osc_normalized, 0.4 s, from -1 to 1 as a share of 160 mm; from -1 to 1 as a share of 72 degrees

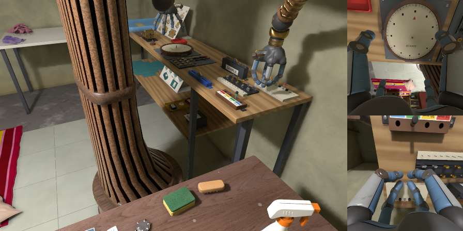R 530 -407 985, -3 4 -100, 79 62 0, 22, tips 0 -21 179, 21 0 178, 0 21 178, -21 0 179. L 551 460 1071, 0 0 -100, 64 -77 0, 195, tips 0 110 179, 110 0 179, 0 -110 179, -110 0 179. Base. Camera -394 -981 1447, 47 69 -55, 82 -57 0

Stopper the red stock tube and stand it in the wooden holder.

[0.517, -0.149, -0.001, -0.017, -0.010, -0.016, 0.77, 0.000, 0.000, 0.000, 0.000, 0.000, 0.000, 0.000, 0.000, 0.000, 0.000, 0.000, 0.000, 0.000, 0.000, 0.000, 0.000, 0.000, 0.000, -1.00, 0.000, 0.000, 0.000, 0.000, 0.000, 0.000, 0.000, 0.000, 0.000, 0.000, 0.000, 0.000, 0.000, 0.000, 0.000]
